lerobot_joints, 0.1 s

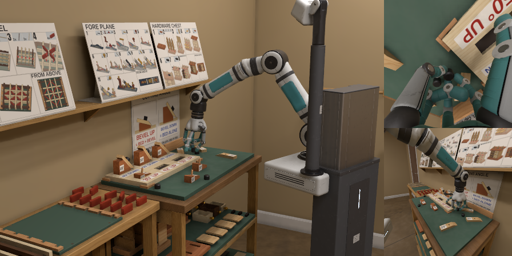R joints -22 26 95 6 55 7, 585 236 880, 3 10 -99, 98 20 5, 21, tips 0 -15 146, 110 -35 131, 12 16 147, -12 16 147, 20 6 93. Torso joints 541. Base. Camera -1106 1687 1473, 74 -63 -22, -65 -76 0
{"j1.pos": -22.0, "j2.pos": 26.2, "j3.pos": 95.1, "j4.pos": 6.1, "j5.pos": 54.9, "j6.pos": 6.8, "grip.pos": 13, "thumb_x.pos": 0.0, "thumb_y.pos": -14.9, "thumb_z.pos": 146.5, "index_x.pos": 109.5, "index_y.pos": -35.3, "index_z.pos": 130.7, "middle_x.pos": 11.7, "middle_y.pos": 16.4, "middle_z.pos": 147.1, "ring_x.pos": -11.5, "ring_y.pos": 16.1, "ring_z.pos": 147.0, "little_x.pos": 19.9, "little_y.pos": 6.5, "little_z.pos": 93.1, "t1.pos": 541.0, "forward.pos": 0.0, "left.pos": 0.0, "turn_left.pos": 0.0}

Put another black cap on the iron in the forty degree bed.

{"j1.pos": -21.8, "j2.pos": 25.9, "j3.pos": 95.3, "j4.pos": 6.4, "j5.pos": 54.8, "j6.pos": 6.5, "grip.pos": 4, "thumb_x.pos": 0.0, "thumb_y.pos": -7.1, "thumb_z.pos": 142.9, "index_x.pos": 111.4, "index_y.pos": -35.9, "index_z.pos": 128.9, "middle_x.pos": 10.6, "middle_y.pos": 10.8, "middle_z.pos": 144.7, "ring_x.pos": -10.4, "ring_y.pos": 10.8, "ring_z.pos": 144.8, "little_x.pos": 19.8, "little_y.pos": 6.5, "little_z.pos": 93.1, "t1.pos": 541.0, "forward.pos": 0.0, "left.pos": 0.1, "turn_left.pos": 0.0}
